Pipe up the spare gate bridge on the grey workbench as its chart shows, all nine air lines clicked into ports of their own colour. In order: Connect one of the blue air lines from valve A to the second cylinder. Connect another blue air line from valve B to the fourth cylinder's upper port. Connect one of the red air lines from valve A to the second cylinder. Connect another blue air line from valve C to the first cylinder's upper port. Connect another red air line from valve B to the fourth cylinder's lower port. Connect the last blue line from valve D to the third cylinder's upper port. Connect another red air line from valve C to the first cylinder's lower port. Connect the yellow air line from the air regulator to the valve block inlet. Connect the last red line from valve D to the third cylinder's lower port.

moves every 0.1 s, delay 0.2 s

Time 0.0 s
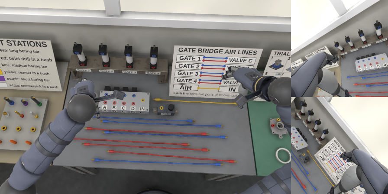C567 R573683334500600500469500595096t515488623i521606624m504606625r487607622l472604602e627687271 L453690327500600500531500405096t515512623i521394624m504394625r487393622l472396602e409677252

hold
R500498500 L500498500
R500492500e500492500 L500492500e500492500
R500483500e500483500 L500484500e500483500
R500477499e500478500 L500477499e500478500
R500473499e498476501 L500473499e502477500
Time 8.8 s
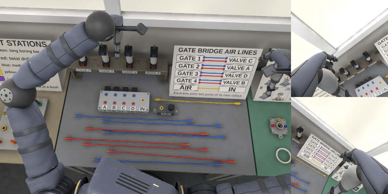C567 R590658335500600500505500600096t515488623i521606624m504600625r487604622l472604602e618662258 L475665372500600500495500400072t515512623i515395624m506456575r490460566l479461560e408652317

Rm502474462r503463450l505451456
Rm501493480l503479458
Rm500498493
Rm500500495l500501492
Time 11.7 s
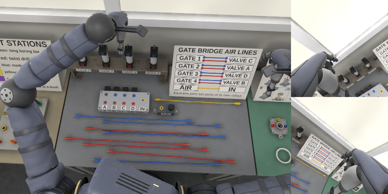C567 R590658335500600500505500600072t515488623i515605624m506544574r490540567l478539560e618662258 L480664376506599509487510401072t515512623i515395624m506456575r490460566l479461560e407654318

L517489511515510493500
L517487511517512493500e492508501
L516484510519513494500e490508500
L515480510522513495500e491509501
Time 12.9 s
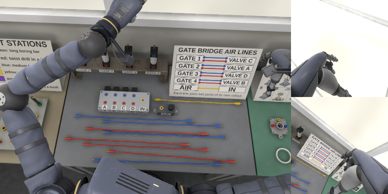C567 R590658335500600500505500600072t515488623i515605624m506544574r490540567l478539560e618662258 L496636388536543583443580483072t515512623i515395624m506456575r490460566l479461560e396665319

L503499478544509523500e485509495
L503508475543509526500
L504520474543509528500
L504530474542509530500
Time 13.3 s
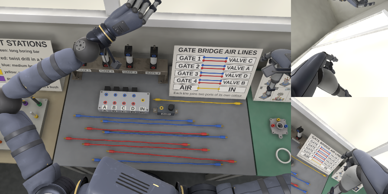C567 R590658335500600500505500600072t515488623i515605624m506544574r490540567l478539560e618662258 L498631379543495590422549539072t515512623i515395624m506456575r490460566l479461560e389668317

L502541475540510532500e487507493
L498549478538510533500e488509494
L493558483535510534500e487508493
L487562487532510535500e487506492
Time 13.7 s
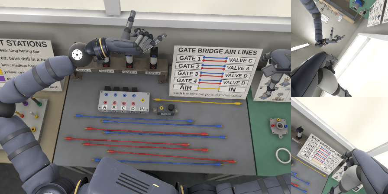C567 R590658335500600500505500600072t515488623i515605624m506544574r490540567l478539560e618663258 L500644367564468570423478560072t515512623i515395624m506456575r490460566l479461560e383672314

L481565490530510536500e488506492
L474566495527510536500e489505492
L469564499524510536500e490504492
L463561503521509536500e492503493
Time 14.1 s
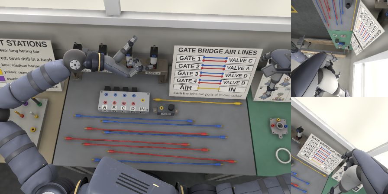C567 R590658335500600500505500600072t515488623i515605624m506544574r490540567l478539560e618662258 L494673361587481545460419544072t515512623i515395624m506456575r490460566l479461560e377676310

L459555505518508535500e492502493
L456549506516507533500e492503493
L454543507513506532500e493504494
L453537507511505530500e494503494
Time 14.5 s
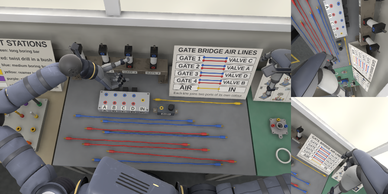C567 R590658335500600500505500600072t515488623i515605624m506544574r490540567l478539560e618662258 L477700361593518531513402517072t515512623i515395624m506456575r490460566l479461560e373678306

L455531507509504528500e495503495
L457524507507503526500e496502496
L461519506506502523500e496502496
L465515504505501520500e496502496
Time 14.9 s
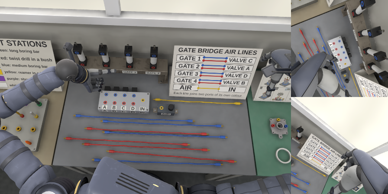C567 R590658335500600500505500600072t515488623i515605624m506544574r490540567l478539560e618663258 L456717364580552530555416499072t515512623i515395624m506456575r490460566l479461560e369680303

L469511503503500517500e497502497
L474507503503500514500e498502498
L480505502502500511500
L486504501501500508500
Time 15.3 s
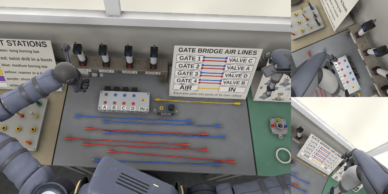C567 R590658335500600500505500600072t515488623i515605624m506544574r490540567l478539560e618662258 L440724366563571532576435493072t515512623i515395624m506456575r490460566l479461560e367681301

L491502500501500505500
hold
L499500500500500501500
hold
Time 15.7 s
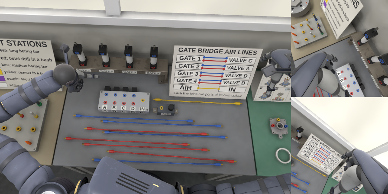C567 R590658335500600500505500600072t515488623i515605624m506544574r490540567l478539560e618662258 L435725366555576533582444492072t515512623i515395624m506456575r490460566l479461560e366681300

hold
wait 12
R499501501500499500500
R498505504500497499500
R497509506500495498500
